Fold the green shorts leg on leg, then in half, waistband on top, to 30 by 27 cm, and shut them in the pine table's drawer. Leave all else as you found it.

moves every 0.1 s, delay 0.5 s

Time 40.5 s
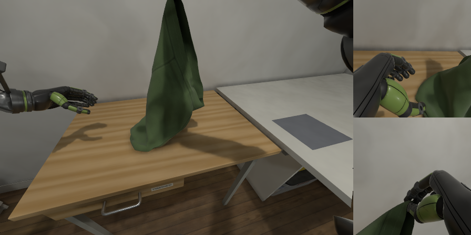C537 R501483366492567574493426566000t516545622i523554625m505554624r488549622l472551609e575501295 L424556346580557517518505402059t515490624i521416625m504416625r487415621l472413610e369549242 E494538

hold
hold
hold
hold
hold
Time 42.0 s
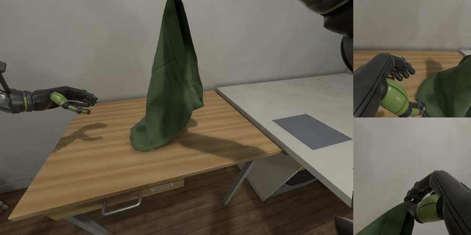C537 R501483366492567574493426566000t516545622i523554625m505554624r488549622l472551609e575501295 L424556346580557517518505402059t515490624i521416625m504416625r487415621l472413610e369549242 E494538

hold
hold
hold
hold
hold
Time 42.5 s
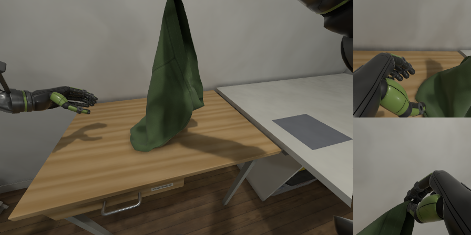C537 R501483366492567574493426566000t516545622i523554625m505554624r488549622l472551609e575501295 L424556346580557517518505402059t515490624i521416625m504416625r487415621l472413610e369549242 E494538

hold
hold
hold
hold
hold
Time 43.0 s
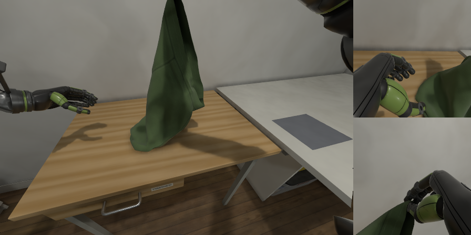C537 R501483366492567574493426566000t516545622i523554625m505554624r488549622l472551609e575501295 L424556346580557517518505402059t515490624i521416625m504416625r487415621l472413610e369549242 E494538

hold
hold
hold
hold
hold
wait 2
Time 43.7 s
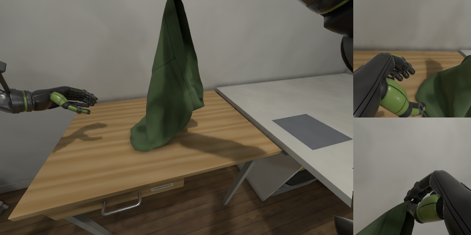C537 R501483366492567574493426566000t516545622i523554625m505554624r488549622l472551609e575501295 L424556346580557517518505402059t515490624i521416625m504416625r487415621l472413610e369549242 E494538

hold
hold
hold
hold
hold
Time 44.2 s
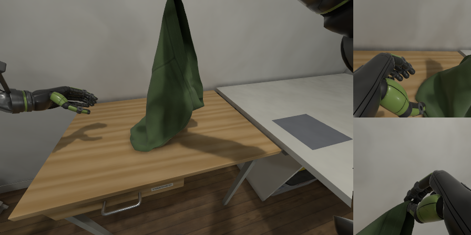C537 R501483366492567574493426566000t516545622i523554625m505554624r488549622l472551609e575501295 L424556346580557517518505402059t515490624i521416625m504416625r487415621l472413610e369549242 E494538

hold
hold
hold
hold
hold
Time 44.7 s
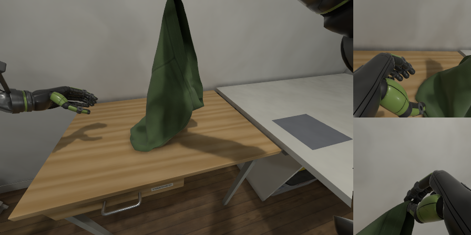C537 R501483366492567574493426566000t516545622i523554625m505554624r488549622l472551609e575501295 L424556346580557517518505402059t515490624i521416625m504416625r487415621l472413610e369549242 E494538

hold
hold
hold
hold
hold
hold
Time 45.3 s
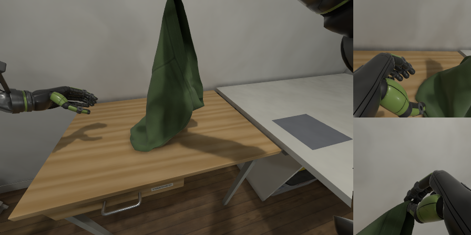C537 R501483366492567574493426566000t516545622i523554625m505554624r488549622l472551609e575501295 L424556346580557517518505402059t515490624i521416625m504416625r487415621l472413610e369549242 E494538

hold
hold
hold
hold
hold
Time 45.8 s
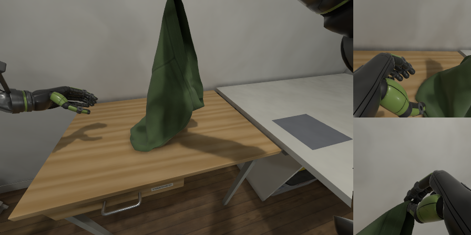C537 R501483366492567574493426566000t516545622i523554625m505554624r488549622l472551609e575501295 L424556346580557517518505402059t515490624i521416625m504416625r487415621l472413610e369549242 E494538

hold
hold
hold
hold
Le500497498
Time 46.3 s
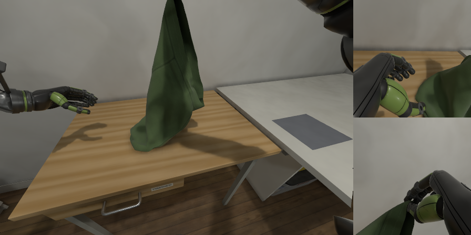C537 R501483366492567574493426566000t516545622i523554625m505554624r488549622l472551609e575501295 L424556346580557517518505402059t515490624i521416625m504416625r487415621l472413610e369549242 E494538

R502497498 L501497499
R502493498e500494499 L501493499e500493500
R502488499e500488500 L501489499e500489500
R502483499e500483500 L501483499e500484500
R502480499e499481500 L501480499e500481500
R501475498e498479499 L501476499e500479501
R501472498e497478499 L501473498e500479501
R501475498e498478500 L501475498e500479501
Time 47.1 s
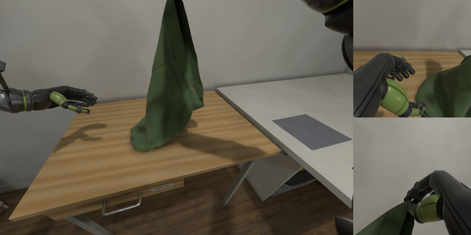C537 R501482366492567574493425566000t516545622i523554625m505554624r488549622l472551609e575501295 L424556346580557517517505402059t515490624i521416625m504416625r487415621l472413610e369548242 E494538

R502477498e499478500 L501477499e500479501
R502478499e499479500 L502477500e500479501
R502479499e499480500 L502479499e500480501
R501480499e499481501 L501480499e500480500
R501479498e499480500 L501479499e500480500
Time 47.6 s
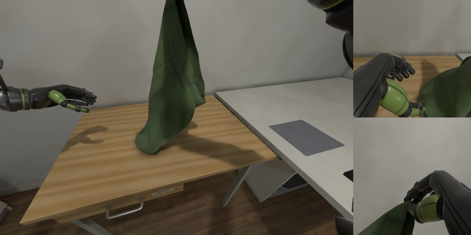C537 R501481366492567574493426566000t516545622i523554625m505554624r488549622l472551609e574500295 L424554346580557517517505402059t515490624i521416625m504416625r487415621l472413610e369548242 E494538

R501478498e499480500 L501478499e500480500
R502479498e500480500 L501479498e500481500
R502480499e500480501 L501480498e500480500
R502478499e500479500 L501479499e500479501
R502476498e499478500 L501477499e500479501
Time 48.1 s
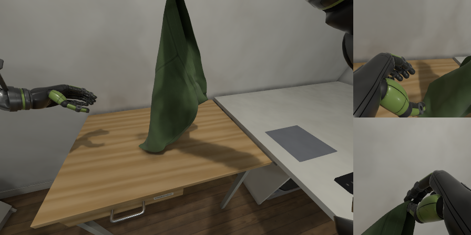C537 R501481366492567574493426566000t516545622i523554625m505554624r488549622l472551609e574500294 L424554346580557517518505402059t515490624i521416625m504416625r487415621l472413610e369547242 E494538

R502476498e499478500 L502476499e500478501
R501477498e499479500 L502477499e500478501
R501479498e499480501 L502479499e500479501
R502478498e499479501 L501479499e500480501
R502477499e499478500 L501477498e500479501
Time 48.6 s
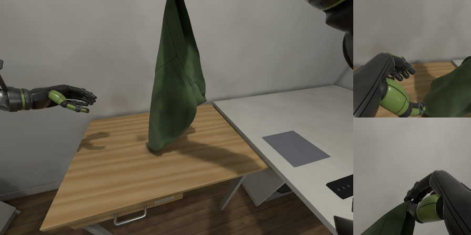C537 R501481366492567574493426566000t516545622i523554625m505554624r488549622l472551609e574501294 L424554346580557517518505402059t515490624i521416625m504416625r487415621l472413610e369549242 E494538

R502477499e499479500 L501477498e500478500
R502478498e499480500 L501478498e500479501
R502479498e499480501 L501479499e500481501
R502480498e500480501 L501480499e500480501
R501482498e500481501 L502483499e500480501
